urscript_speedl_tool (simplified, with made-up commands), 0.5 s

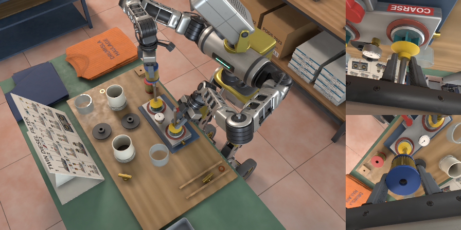R -109 956 887, -1 100 0, 5 0 -100, 57. L -12 1152 749, -59 76 -25, 40 0 -92, 23. Base. Camera 1262, -2 82 57, 100 2 0

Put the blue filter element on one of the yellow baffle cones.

right: speedl(in_tool([0.008, 0.011, 0.021, 0.01, 0.01, -0.02]), a=5)
right: rq_move(139)
left: speedl(in_tool([0.000, 0.000, 0.000, 0.00, 0.00, 0.00]), a=5)
left: rq_move(212)
set_base([0.000, 0.000, 0.000])
